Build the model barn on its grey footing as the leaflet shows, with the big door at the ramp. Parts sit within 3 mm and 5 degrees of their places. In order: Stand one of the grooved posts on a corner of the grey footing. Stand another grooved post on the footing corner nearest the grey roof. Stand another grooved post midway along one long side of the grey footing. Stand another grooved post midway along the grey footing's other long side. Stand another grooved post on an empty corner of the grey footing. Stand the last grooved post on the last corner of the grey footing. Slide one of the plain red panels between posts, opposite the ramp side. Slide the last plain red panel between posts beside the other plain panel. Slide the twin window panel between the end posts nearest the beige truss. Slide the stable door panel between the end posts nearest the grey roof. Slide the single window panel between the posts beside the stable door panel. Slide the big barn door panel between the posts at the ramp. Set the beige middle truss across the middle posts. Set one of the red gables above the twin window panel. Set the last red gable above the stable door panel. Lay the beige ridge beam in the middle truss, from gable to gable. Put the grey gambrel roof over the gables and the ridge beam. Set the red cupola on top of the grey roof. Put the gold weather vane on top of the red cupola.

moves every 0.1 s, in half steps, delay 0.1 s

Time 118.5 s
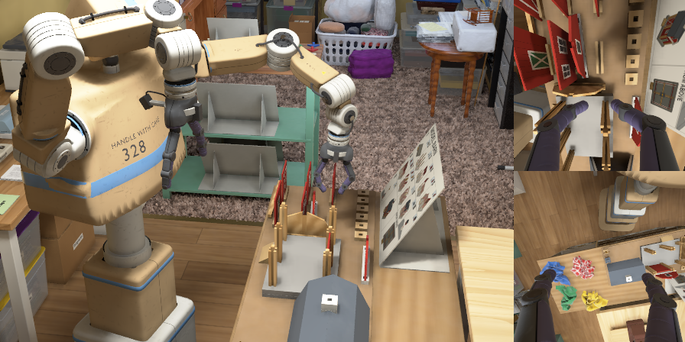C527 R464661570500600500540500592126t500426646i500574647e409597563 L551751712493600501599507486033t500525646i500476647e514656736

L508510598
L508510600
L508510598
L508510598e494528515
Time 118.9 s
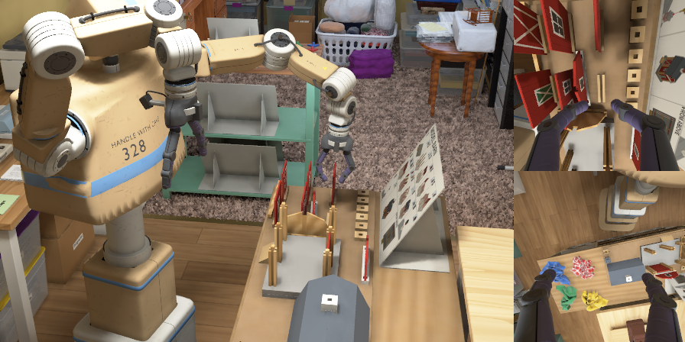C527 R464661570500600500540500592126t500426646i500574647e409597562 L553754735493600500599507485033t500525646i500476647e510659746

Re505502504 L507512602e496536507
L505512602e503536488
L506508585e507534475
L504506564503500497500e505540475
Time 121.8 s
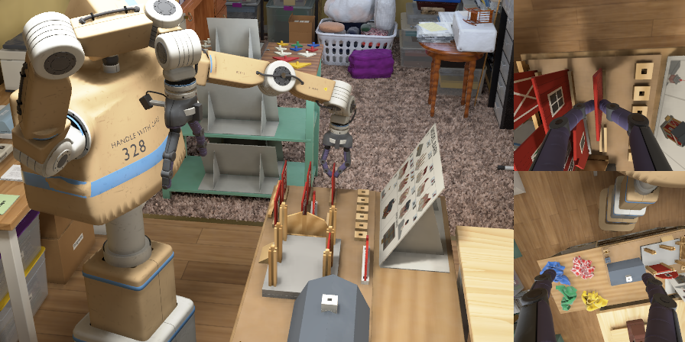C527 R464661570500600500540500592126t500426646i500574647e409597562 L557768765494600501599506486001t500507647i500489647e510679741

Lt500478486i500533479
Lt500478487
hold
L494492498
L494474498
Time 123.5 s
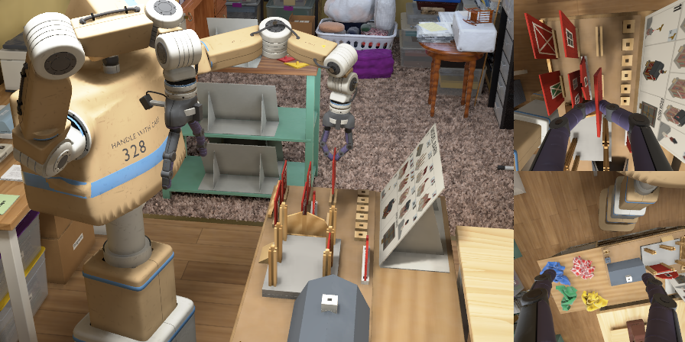C527 R464661570500600500540500592126t500426646i500574647e409597563 L554736731495600501599505486000t500506645i500491646e509651748

L484456406e512464445
L485460404e512470437
L484468397e512478431
L485486395499500502500e512490424
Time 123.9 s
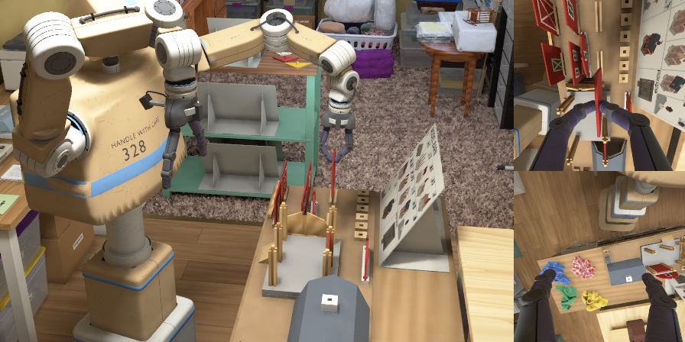C527 R464661570500600500540500592126t500426646i500574647e409597563 L551727710494600501599506486000t500506645i500491646e511643738

L485500395
L483502395
L485496404e501498419
L487498423e498498430
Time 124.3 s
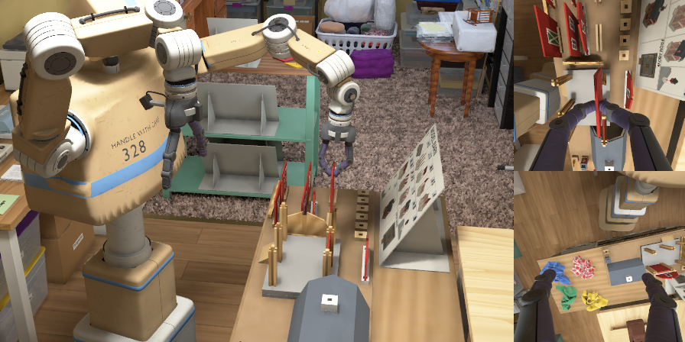C527 R464661570500600500540500592126t500426646i500574647e409597563 L549727687493600502599507486000t500506645i500491646e513642722

L490504449e498504451
L494508477
L497508495
L497506503
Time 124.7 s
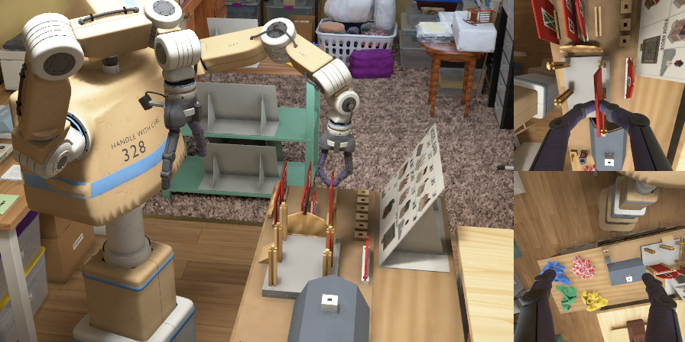C527 R464661570500600500540500592126t500426646i500574647e409597563 L548729678494600501599507486000t500506645i500491646e513642712

L497504503
hold
hold
hold
hold
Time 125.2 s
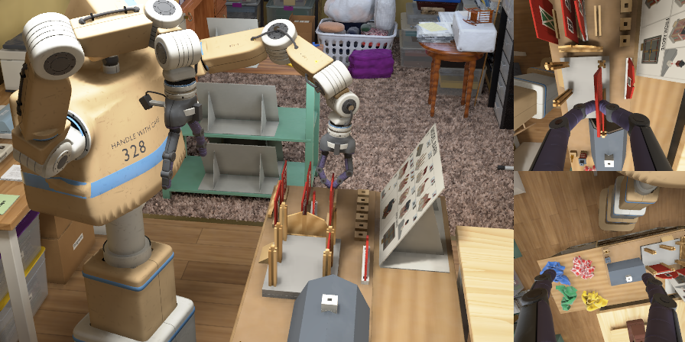C527 R464661570500600500540500592126t500426646i500574647e409597563 L548730678494600501599507486000t500506645i500491646e513643712

hold
L497498503
L499498504
hold
Lt500479488i500533479
hold
L496496501
L496478501
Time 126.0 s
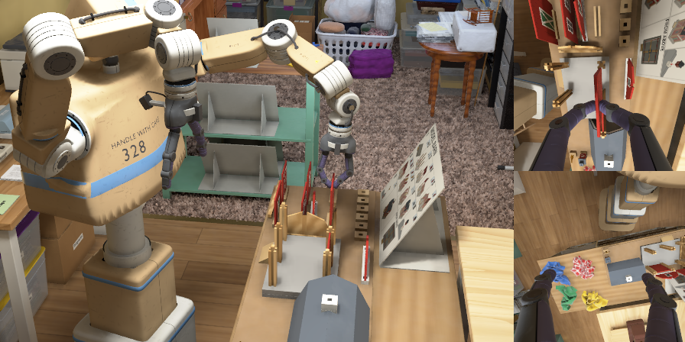C527 R464661570500600500540500592126t500426646i500574647e409597563 L548730678494600501599507486000t500506645i500491646e513643712

L496458501
L485464500
L476486497
L451502490
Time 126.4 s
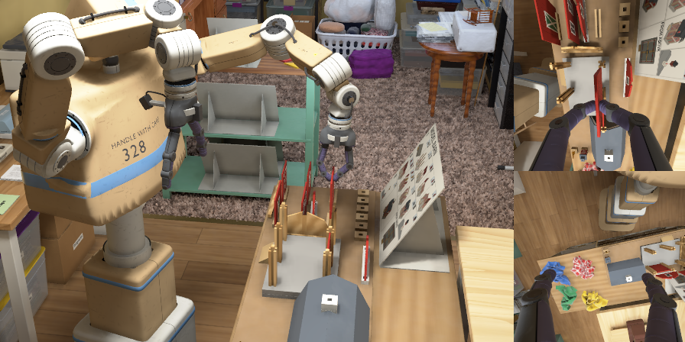C527 R464661570500600500540500592126t500426646i500574647e409597563 L547724678494600501599506486000t500506645i500491646e512639713

L424512484499500502500e499494525
L422512483e498492520
L439506486
L463518491
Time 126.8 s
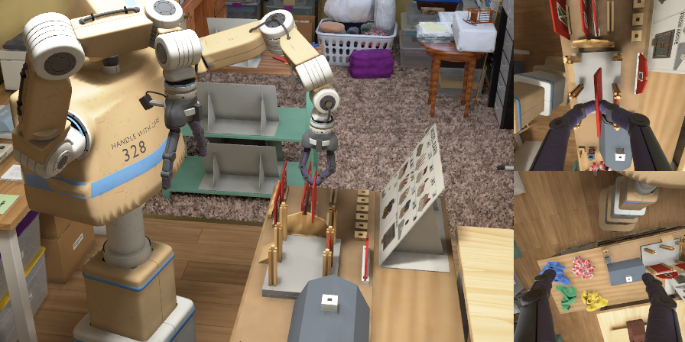C527 R464661570500600500540500592126t500426646i500574647e409597563 L534726675494600501599506486000t500506645i500491646e512638718

L486538498
L496550501
L498556501
L498558501
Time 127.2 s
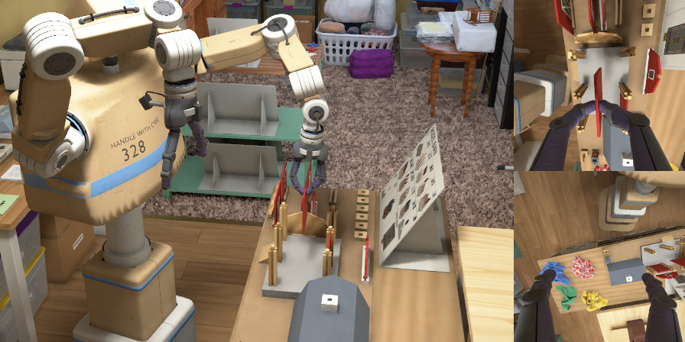C527 R464661570500600500540500592126t500426646i500574647e409597563 L530734674493600501599507486000t500506645i500491646e513642718

L498556501
L498558501498500499500
L496558501
L496552501
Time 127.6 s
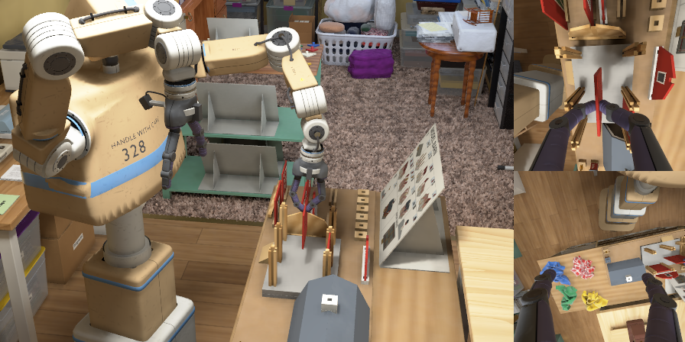C527 R464661570500600500540500592126t500426646i500574647e409597563 L530747674493600501599507486000t500506645i500491646e515651717

L498546501
L498532499
L498520501
L498512501
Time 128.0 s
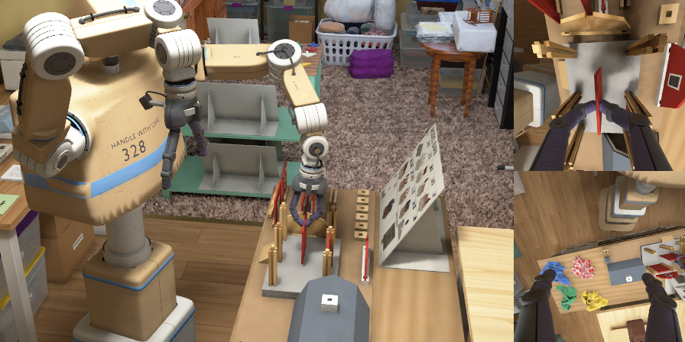C527 R464661570500600500540500592126t500426646i500574647e409597563 L530758674493600500599507485000t500506645i500491646e515658715

L498512501
hold
L496508501
Lt500480489
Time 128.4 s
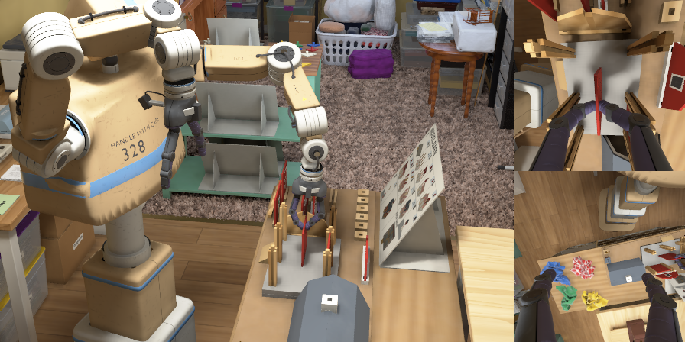C527 R464661570500600500540500592126t500426646i500574647e409597563 L530759674493600500599507486000t500505645i500491646e515659715

hold
L498508501t500483491i500529483
Lt500493497i500513495
Lt500501500i500499500
